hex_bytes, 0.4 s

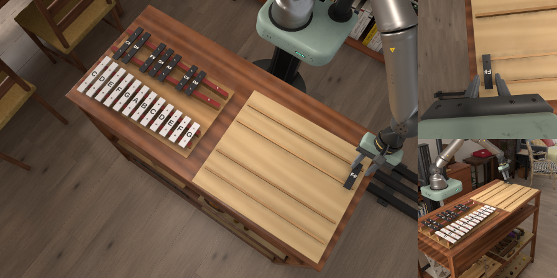R 449 1015 260, -19 94 -29, -83 0 56, 35. Base. Camera 1942, -2 94 33, 100 2 0

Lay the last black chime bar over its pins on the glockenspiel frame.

80480098D800800800AEE800800800
